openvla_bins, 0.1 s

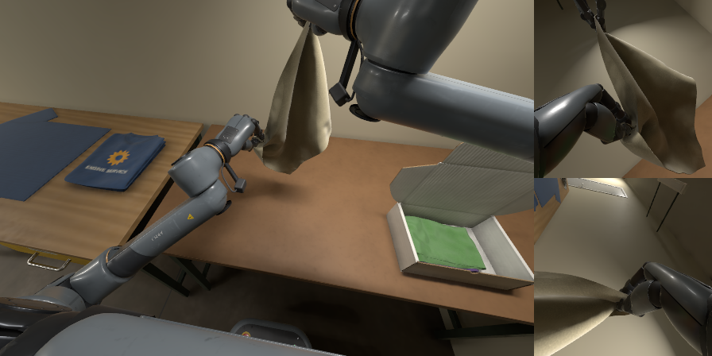R 78 -287 352, 13 -45 89, -81 -56 -16, 0, tips 15 41 124, 24 51 125, 6 50 126, -13 48 121. L -23 -113 534, 38 -6 92, -33 92 20, 0, tips 15 -36 124, 24 -49 124, 6 -49 126, -13 -48 121. Base. Head 9 49. Camera 626, 0 -66 -75

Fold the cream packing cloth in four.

128 128 128 128 129 127 0 128 128 128 128 128 128 128 128 128 128 128 128 128 128 128 128 128 128 0 128 128 128 128 128 128 128 128 128 128 128 128 128 128 128 128 128
